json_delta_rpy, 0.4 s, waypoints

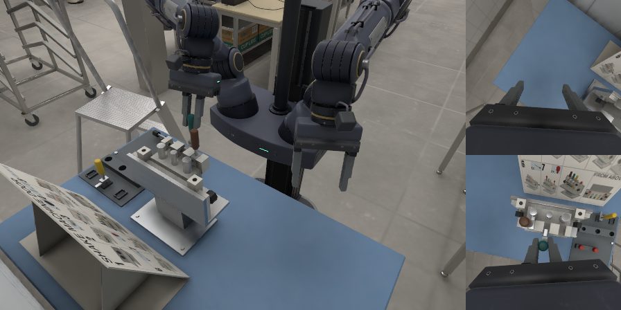R 496 36 266, 33 9 -94, 26 -96 0, 18. L 496 367 266, 29 17 -94, 50 -86 0, 80. Base. Camera 941 491 710, -60 -45 -66, -60 80 0

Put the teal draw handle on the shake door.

{"right": {"position": {"x": 5.6, "y": -0.8, "z": 0.0}, "rotation": {"roll": 0.0, "pitch": -0.2, "yaw": -0.4}, "grip": 0.00}, "left": {"position": {"x": -0.3, "y": -0.4, "z": 0.2}, "rotation": {"roll": 0.2, "pitch": 0.0, "yaw": 0.2}}, "base": {"forward": 0.4, "left": -0.8, "turn_left": 0.0}}
